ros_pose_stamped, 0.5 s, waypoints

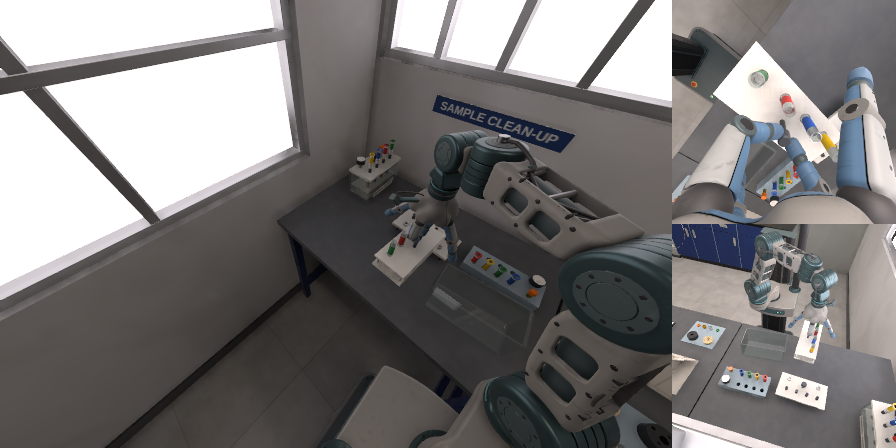R 437 299 245, 2 2 -100, 100 -8 2, 10, tips 0 -14 155, 108 0 151, 0 15 157, -98 0 156. Base. Camera -2 215 734, 49 44 -76, 67 -74 0
pose: {position: {x: 0.4372, y: 0.2988, z: 0.2454}, orientation: {x: -0.735, y: -0.678, z: -0.015, w: 0.001}}
gripper: {position: 0.0102}
thumb: {thumb_x: 0.0000, thumb_y: -0.0142, thumb_z: 0.1555}
index: {index_x: 0.1084, index_y: 0.0000, index_z: 0.1507}
middle: {middle_x: 0.0000, middle_y: 0.0150, middle_z: 0.1573}
ring: {ring_x: -0.0978, ring_y: 0.0000, ring_z: 0.1561}
base: {forward: 0.0000, left: 0.0000, turn_left: 0.000}

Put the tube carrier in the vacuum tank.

pose: {position: {x: 0.4459, y: 0.2294, z: 0.2591}, orientation: {x: -0.508, y: -0.861, z: -0.019, w: 0.000}}
gripper: {position: 0.0005}
thumb: {thumb_x: 0.0000, thumb_y: 0.0199, thumb_z: 0.1295}
index: {index_x: 0.1088, index_y: 0.0000, index_z: 0.1504}
middle: {middle_x: 0.0000, middle_y: -0.0371, middle_z: 0.1023}
ring: {ring_x: -0.0977, ring_y: 0.0000, ring_z: 0.1562}
